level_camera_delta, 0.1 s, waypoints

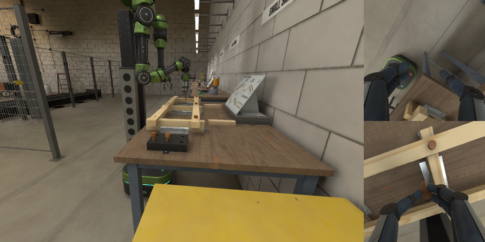R 37 132 1300, -2 100 -8, -31 -8 -95, 10, tips 0 -12 144, 12 13 146, -12 16 147. L -178 158 1966, 0 100 0, 91 0 41, 60, tips 0 39 146, 12 -38 146, -12 -38 147. Base. Camera 306, 0 29 96, 100 -1 0

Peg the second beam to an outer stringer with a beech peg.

R480500590502477501490t500522488i500481491m500476489 L500500500500500500501t500500500i500500500m500499500 B500500500
